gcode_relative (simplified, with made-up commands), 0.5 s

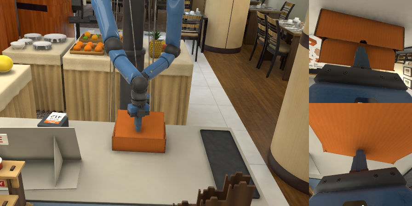R 593 -15 895, 7 -1 -100, -27 96 -3, 0. L 457 8 888, 79 -8 -61, 11 99 1, 0. Base. Camera 1836 -146 1643, -89 15 -44, 13 99 6

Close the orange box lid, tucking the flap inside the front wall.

T1 G91 G1 X-2.7 Y0.4 Z-10.0
T2 G91 G1 X-3.6 Y8.6 Z33.0 A0.9 B7.1 C0.2 S0.0
